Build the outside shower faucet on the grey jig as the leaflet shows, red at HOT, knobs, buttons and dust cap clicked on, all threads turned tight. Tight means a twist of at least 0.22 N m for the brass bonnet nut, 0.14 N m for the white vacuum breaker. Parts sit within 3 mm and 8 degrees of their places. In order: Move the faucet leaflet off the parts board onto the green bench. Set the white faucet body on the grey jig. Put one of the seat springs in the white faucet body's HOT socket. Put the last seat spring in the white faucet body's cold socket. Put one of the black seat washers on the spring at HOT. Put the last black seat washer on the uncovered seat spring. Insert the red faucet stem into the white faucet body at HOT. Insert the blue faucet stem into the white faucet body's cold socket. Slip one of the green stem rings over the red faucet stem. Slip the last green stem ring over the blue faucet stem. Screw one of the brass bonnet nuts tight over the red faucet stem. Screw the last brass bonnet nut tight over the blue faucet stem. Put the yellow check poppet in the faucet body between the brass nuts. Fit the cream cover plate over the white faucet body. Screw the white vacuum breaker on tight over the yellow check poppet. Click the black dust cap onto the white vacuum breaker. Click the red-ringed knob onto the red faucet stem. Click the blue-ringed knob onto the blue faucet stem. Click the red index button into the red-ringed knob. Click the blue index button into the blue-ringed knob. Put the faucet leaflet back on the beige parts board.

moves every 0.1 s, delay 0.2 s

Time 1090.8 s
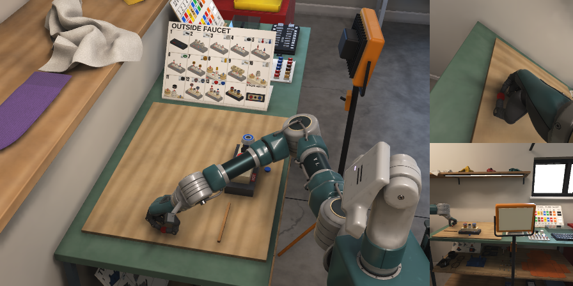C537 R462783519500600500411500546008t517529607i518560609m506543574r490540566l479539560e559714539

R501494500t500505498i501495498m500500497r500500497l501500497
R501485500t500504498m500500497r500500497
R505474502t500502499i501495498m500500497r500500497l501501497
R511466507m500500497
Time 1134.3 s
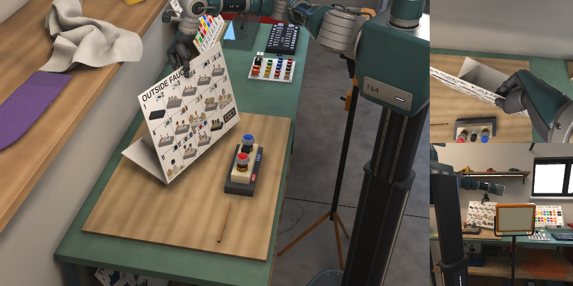C537 R474710614524584451431550552000t515536624i523548625m505550623r490543556l478542551e556671659

R499499489
hold
hold
hold
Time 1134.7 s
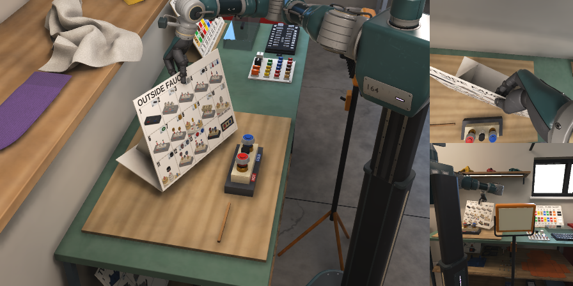C537 R472711608524584451431550552000t515536624i524548625m506550623r490543556l478542551e553671657

hold
R501498500
R502498501
hold
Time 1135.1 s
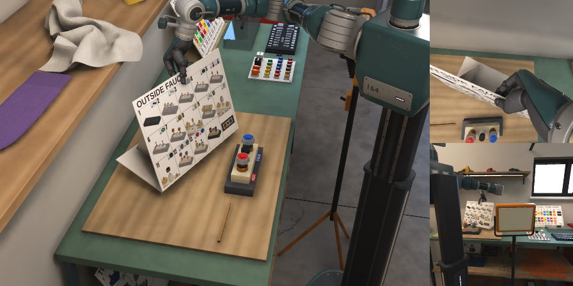C537 R472711608524584451431550552000t516536624i524548625m506550623r490543556l478542551e553671657

R502499501
R501499500
hold
hold
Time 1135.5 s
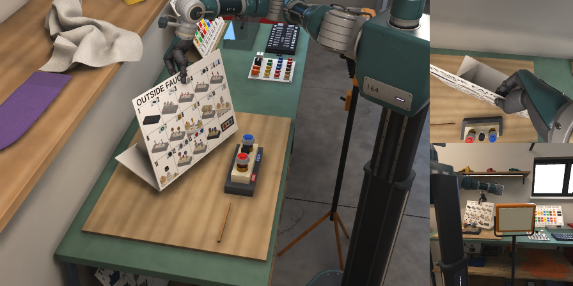C537 R473711608524584451431550552000t516536624i524548625m506550623r490543556l478542551e553671658

R507501495500499500500
R512503491500498501500
R511508492500496501500
R505512497500496500500
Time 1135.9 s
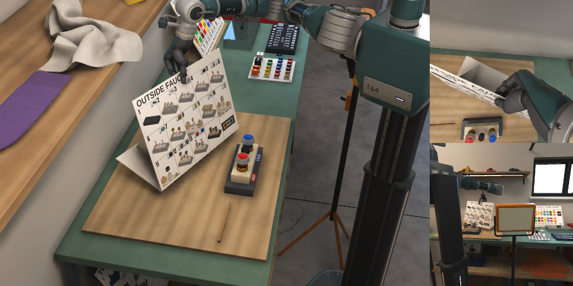C537 R474711607524584451430550551000t516536624i524548625m506550623r490543556l478542551e555671658

R501514500
R500513500500499499500e499504499
R499508500500499500500
R498505501
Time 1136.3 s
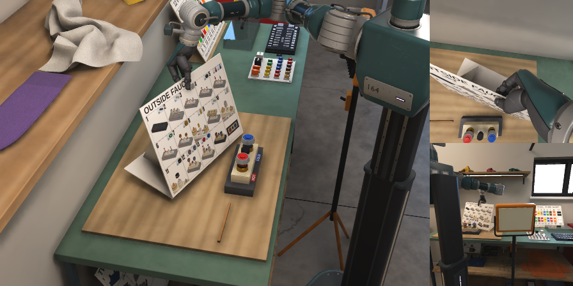C537 R476716606526584452428550548000t516536624i524548625m506549623r490543556l478542551e555671658

R495503504
R491504506
R489505507
R488505507
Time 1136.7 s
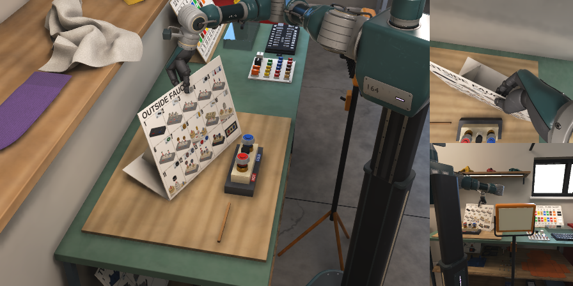C537 R474719608526584452428550548000t516536624i524548625m506549623r490543556l478542551e554671658

R489505506
R489505506
R490506506
R490506506e492502496
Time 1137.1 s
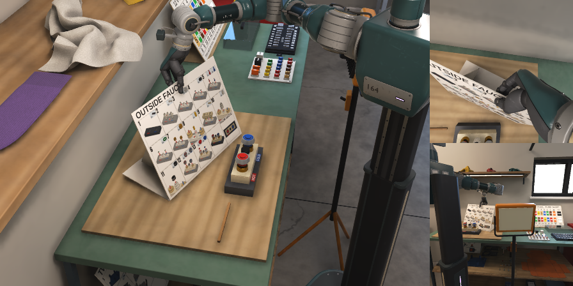C537 R469721611526584452428550548000t516536624i524548625m506549623r490543556l478542551e551670657

R494504504
hold
hold
Ri496489495m500493496
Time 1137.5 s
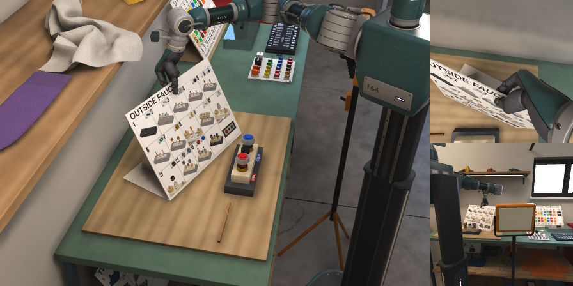C537 R465724613526584452428550548000t516536624i524548625m506549623r490543556l478542551e549671656

hold
R500500500
R498501501
R497501501
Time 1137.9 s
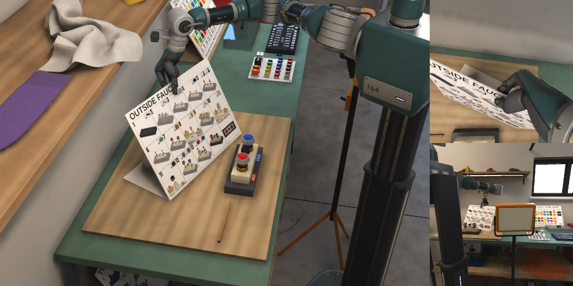C537 R465723613526584452428550548000t516536624i524549625m507549623r490543556l478542551e549671656

R497502501
R497503502
R501499499
Rt503520493i497491496m498495497
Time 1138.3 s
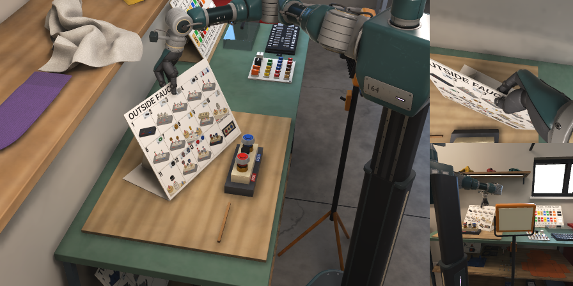C537 R464724614526584452428550547000t516535624i523548625m507548622r490543556l478542551e548670655

hold
R501499499
hold
hold
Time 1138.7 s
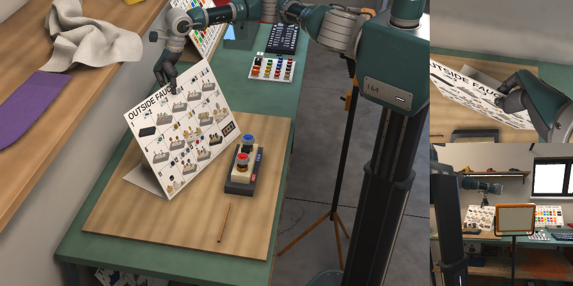C537 R464724614526584452428550548000t516536624i523548625m506549623r490543556l478542551e549670656

Rt503516494i497491496
R500499500t501507498i499496498m500498498
R498495501t500499500i500501500m500501500
R495490503t500499500
R492483505t500498500i500501500m500501500
R492477506t500498500i500502500m500502500
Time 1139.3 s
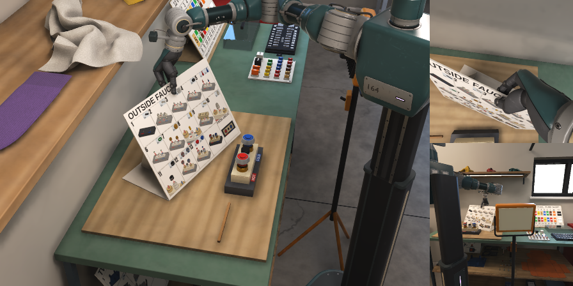C537 R463723614526584452428550548001t516535624i523550625m506551623r490543556l478542551e548670655

R495472503t500496500i500506500m500505500e491498496
R500470499t500491500i501512499m500514501r500499502l500500503e494500497
R505472496t500487500i500518499m500521501r500498506l501498505
R508476495t500484500i500520500m500524501r500499504l501498506
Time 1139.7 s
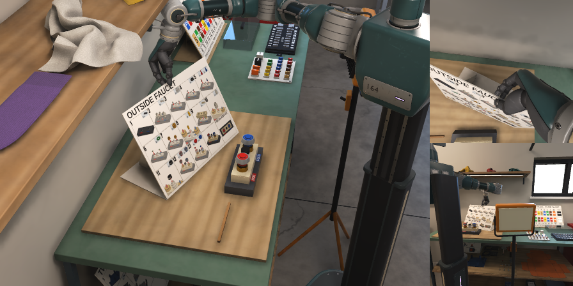C537 R460714616526584452428550548009t515531624i523554625m506555624r490543556l478542551e546669654

R509481494t500490500i500515501m500513501r501497504l501499503
R508485495t500496500r500498504l500500502
R505492496l500500502
Rm500499500r500500502
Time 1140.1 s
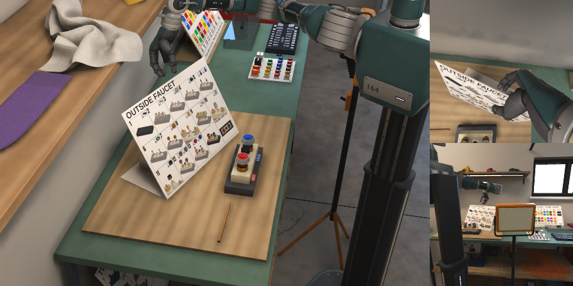C537 R463705614526584452427550548046t515516625i524576625m506579625r490540562l478540557e546668655

Rr500501501
Rr500501501
Rr500501501l501499501
R502499499
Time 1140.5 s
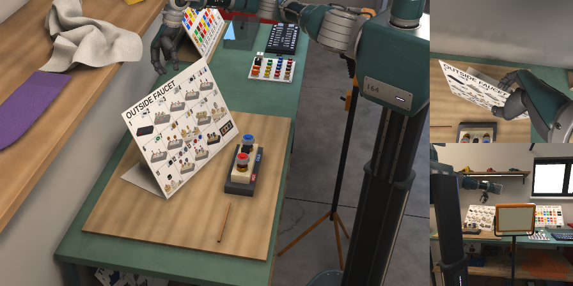C537 R463703614526584452428550548046t515516625i524577625m506578625r490540565l478540558e546668655

Rr500500501
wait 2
R510499497t500494500i500506500m500505500
R521499494t500489500i500511500m500511500e513507505
R533499490t500486500i500514500m500514500e520511507
R539499488
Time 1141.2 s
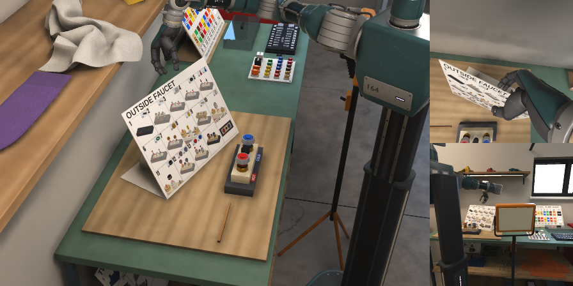C537 R465703613526584452428550548052t515513625i524581626m506580625r490540566l479539559e549669656

R542499488
R541499488t500498500
R537499489e523508505
R532500490e519510503
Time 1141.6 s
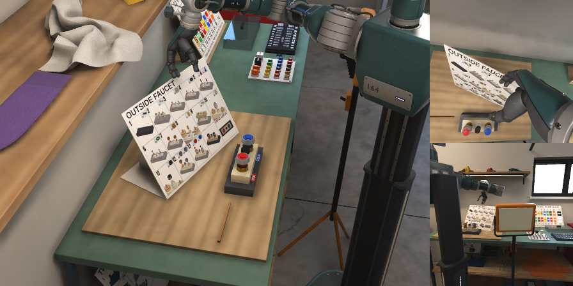C537 R481703609526584452427549548076t515502625i524592626m506592625r490540566l479539559e560673660

R525500491e516507503
R520500492
R512499495
hold
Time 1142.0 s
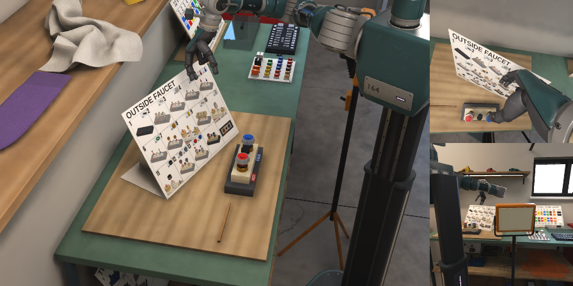C537 R493703606526584452427549548076t515501625i524592625m506592625r490540566l479539559e567675661

R501500499
hold
hold
hold
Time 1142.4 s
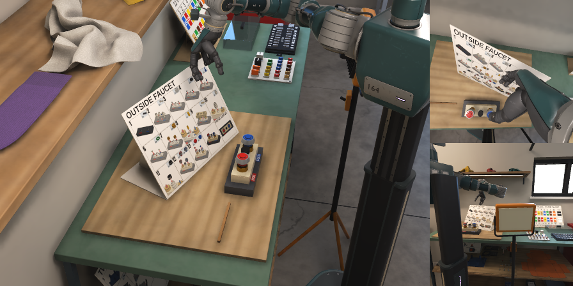C537 R495703605526584452428550548076t515501625i524592625m506592625r490540566l479539559e568675661

hold
R500499498
hold
hold
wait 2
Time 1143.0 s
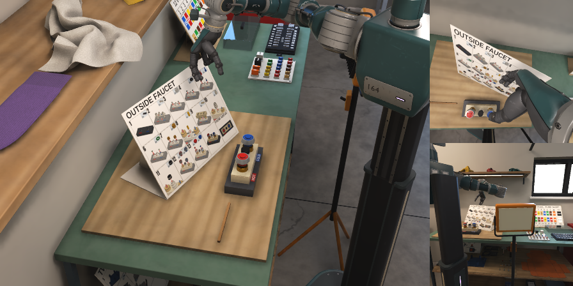C537 R495703605526584452428550548076t515501625i524592625m506592625r490540566l479539559e567675661

hold
hold
hold
hold
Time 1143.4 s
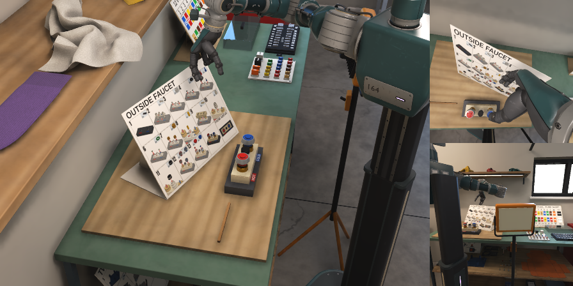C537 R495703605526584452428550548076t515501625i524592625m506592625r490540566l479539559e567675661

hold
hold
hold
hold
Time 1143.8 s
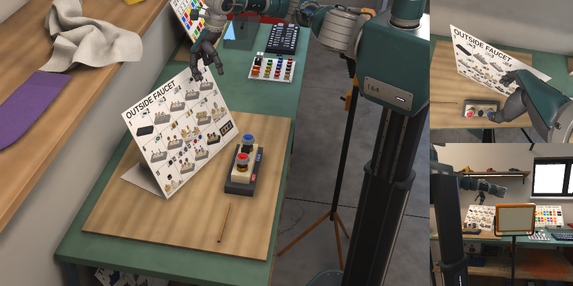C537 R495703605526584452428550548076t515501625i524592625m506592625r490540566l479539559e567675661

done
